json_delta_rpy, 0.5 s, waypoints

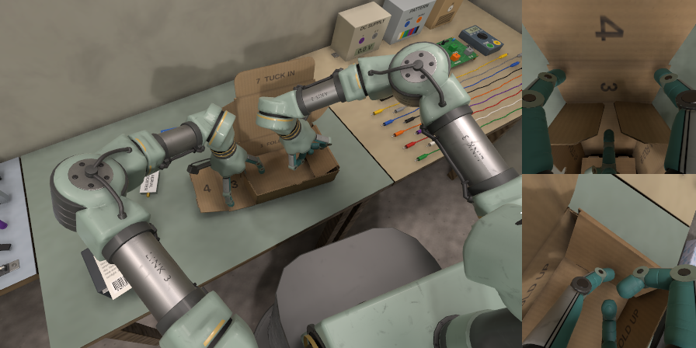R 519 -94 59, 2 -50 -87, -100 -7 1, 10, tips 0 0 147, 16 10 108, -16 10 108. L 519 126 33, 0 -14 -99, 87 48 -7, 128, tips 0 73 147, 62 -35 147, -62 -36 148. Base. Camera 93 215 763, 49 -18 -85, -34 -94 1

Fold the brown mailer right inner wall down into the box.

{"right": {"position": {"x": -0.5, "y": -0.4, "z": -0.2}, "thumb": {"thumb_x": 0.0, "thumb_y": -2.0, "thumb_z": 0.9}, "index": {"index_x": 0.1, "index_y": 0.1, "index_z": -0.1}, "middle": {"middle_x": 0.1, "middle_y": -0.4, "middle_z": -0.4}}, "left": {"position": {"x": -1.1, "y": 0.1, "z": -31.2}, "rotation": {"roll": -0.1, "pitch": 0.1, "yaw": 0.0}, "grip": 0.94, "thumb": {"thumb_x": 0.0, "thumb_y": 1.4, "thumb_z": -0.6}, "index": {"index_x": 3.2, "index_y": -2.6, "index_z": -0.4}, "middle": {"middle_x": -2.9, "middle_y": -1.5, "middle_z": -1.3}}}
